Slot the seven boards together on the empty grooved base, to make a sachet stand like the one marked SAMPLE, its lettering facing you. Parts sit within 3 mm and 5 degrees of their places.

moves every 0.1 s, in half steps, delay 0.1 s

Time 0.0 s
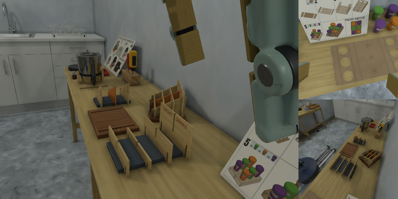C522 R521516298536593504510500400176e436333285

hold
B500502500
B500507500
B500514500
B500522500
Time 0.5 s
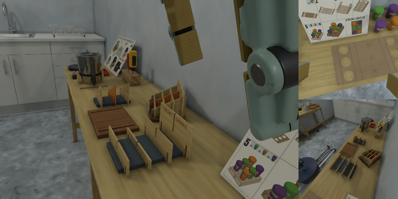C522 R520516300536593504510501401176e435333286

B500529500
B500536499
B500542499
B500548499
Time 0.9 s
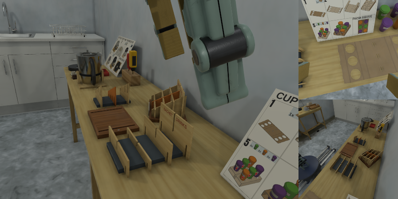C522 R515516311536593504510501400176e431334297

B500553499
B501558499
B501562499
B500565500
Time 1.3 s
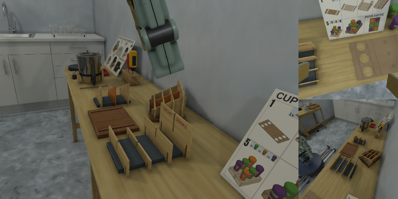C522 R506516332536593504510501400176e422333316

B499568500
B500569499
B500570499
B500570499
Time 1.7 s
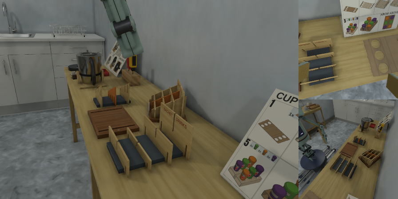C522 R494516357536593504509500400176e410333342

B500570499
B500569499
B500567499
B500563499
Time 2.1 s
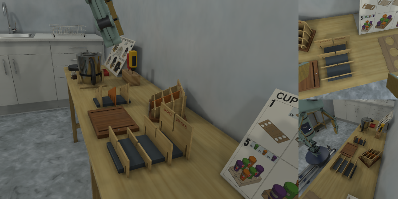C522 R483516380536593504509500400176e398333368

B499559499
B499555499
B500551500
B500545500
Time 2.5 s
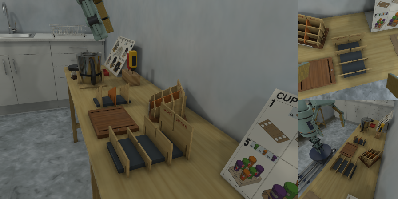C522 R471516405536593503509500400176e387333391

B500538499
B500532499
B500526500
B500518500
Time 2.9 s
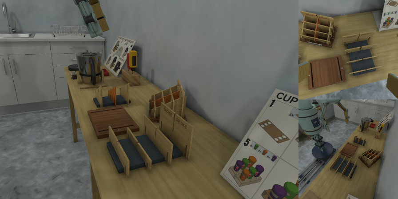C522 R465516419536593503509500400176e380333406

B500511500
hold
hold
hold
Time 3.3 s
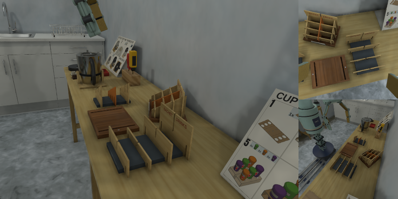C522 R464516423536593503509500400176e378333411

hold
hold
hold
R503500525506510499460
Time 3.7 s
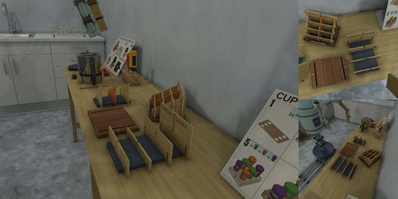C522 R464516423536593503509500400176e378333411

R506502550515524499460
R508506573523536498460
R507508577529544500460
R505508564527540499460
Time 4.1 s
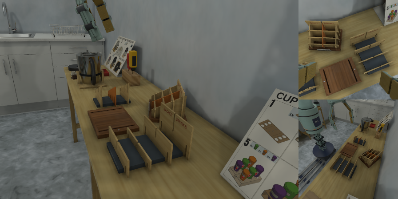C522 R465516432537593507493510401152e379334415

R503508547522530500460
R499510536520524500460
R499510535520524502460
R501510537520526502460
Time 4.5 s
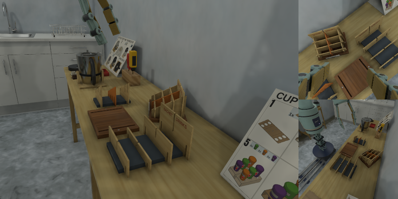C522 R466518443539591512466527410087e380336419

R503510547525538505460
R505514558533550507465
R506514562537558508500
R504514562539560508500
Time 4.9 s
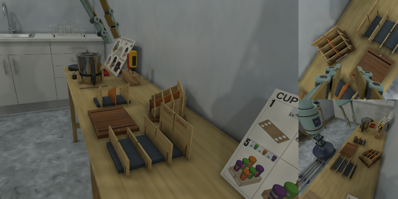C522 R467520454540590517440540431031e382338423

R504516562539560508500
R507520558537562508500
R507518555534560505500
R506516552530558504500
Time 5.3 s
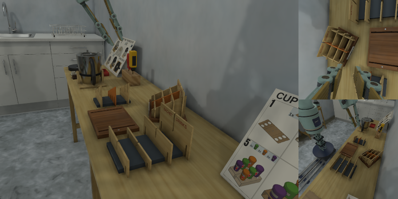C522 R468523466544587522415548477030e385341430

R504518550526556501500
R504520550524556501500
R505520548524556501500
R505520546522556500500
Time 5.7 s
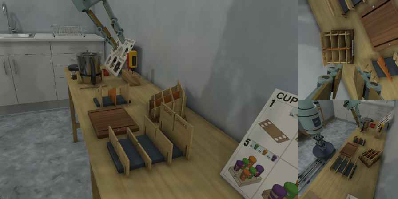C522 R469526476550585519413547518030e387345441

R505522546521556498500
R505524548519556498500
R505528546517556497500
R503530544517558497500
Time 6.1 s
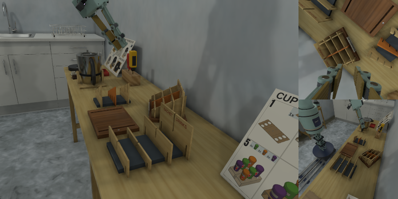C522 R470532487556582509433539563030e388351454

R503530544517560495500
R503532544517560495500
R503534544517560495500
R504538542517562495500
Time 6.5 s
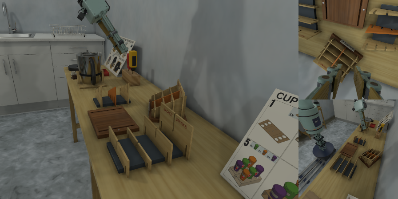C522 R471538496558581495467530590030e387359470

R504542540519564496500
R504546540519566498500
R503548537521568498500
R501552535520568500500
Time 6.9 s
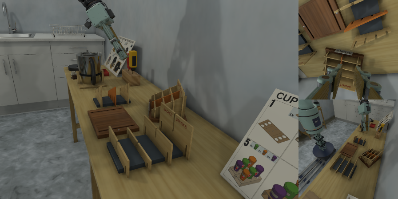C522 R472547504553582479514517598030e389371484

R502558531522568500500
R502562529522568502500
R503568525524568505500
R502574521523566507500
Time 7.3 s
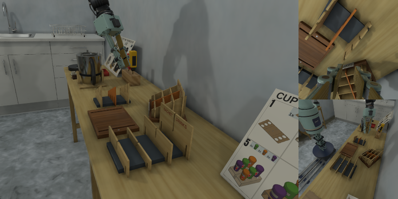C522 R472560511538587467561503580030e394385493

R502576513521560508500
R502572509518554510500
R501556504515538507500
R502538500509520504500
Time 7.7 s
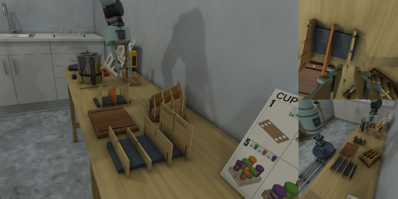C522 R472573514520592466587500550030e404400496

R500518498
hold
hold
R500498500
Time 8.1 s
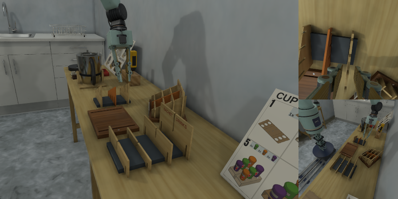C522 R472579513515593467591500542030e408404495

R500502500
R500514500
R500532500
R500548500
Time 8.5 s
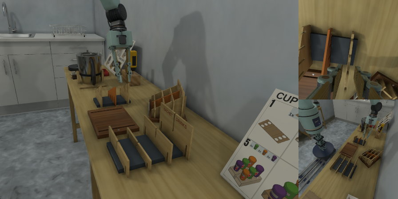C522 R472580514516593468591499542030e408405495

R500556500502500500500
R500548502502500500500
R500536500
R500518500
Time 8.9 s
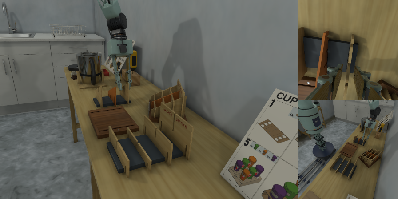C522 R472590514515594468591500542030e411413497

hold
hold
R500498500500500500470
R500500500
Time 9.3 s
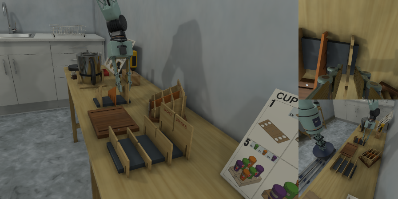C522 R472592514515594468591500542030e411415498

hold
hold
hold
hold
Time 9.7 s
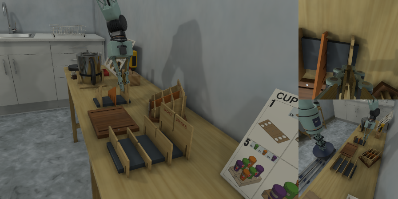C522 R472592514515594468591500542005e411415498

hold
hold
R500474500
R500446498500496500500
R500416492500478500500
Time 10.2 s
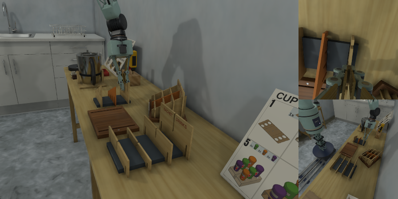C522 R473589514515594468591500542005e411413498

R502406482500458500500
R502408472498440500500
R502420460498434500500
R503436445496432499500
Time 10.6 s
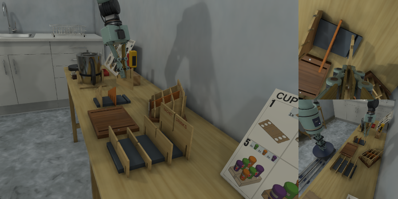C522 R473573510524594474575498566005e405394491

R503442433498436500500
R502450421498446500500
R502460411498458500500
R501472406498470500500
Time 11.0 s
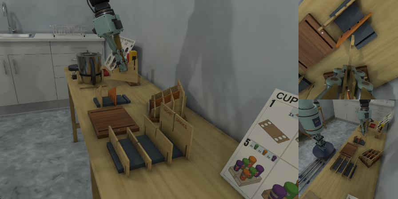C522 R473560497535593488537498593005e401376476

R500482408498478502500
R503492415498482502500
R502498421498486502500
R501500425498488500500
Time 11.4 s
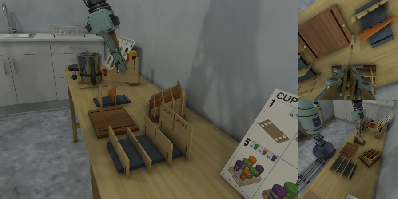C522 R474555478537593495518498598005e404368460

R500500429498488500500
R502502431498488500500
R500508431498488500500
R500510431498488500500
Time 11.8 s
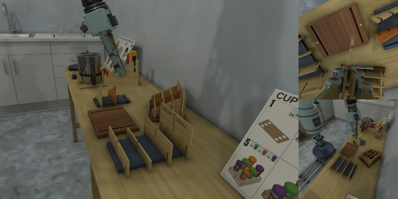C522 R474555463538593498509499600005e407366449

R502512431500488498500
R502518431500488500500
R500526431500484500500
R502534431498480500500
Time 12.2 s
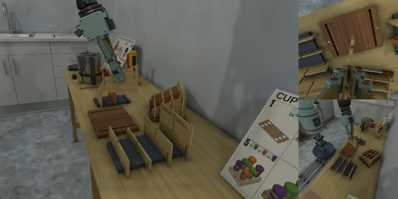C522 R475559447538592502498499600005e413366438

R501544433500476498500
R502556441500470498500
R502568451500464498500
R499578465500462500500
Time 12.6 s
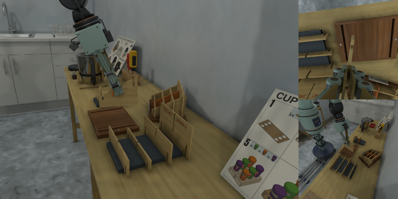C522 R475569434538592509478499598005e422373424

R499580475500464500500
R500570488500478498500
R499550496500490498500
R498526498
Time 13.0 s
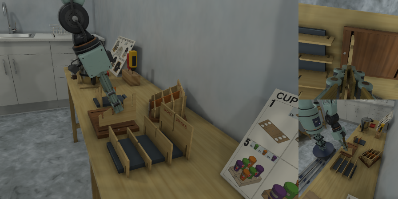C522 R475583430535592516459499591005e434388415

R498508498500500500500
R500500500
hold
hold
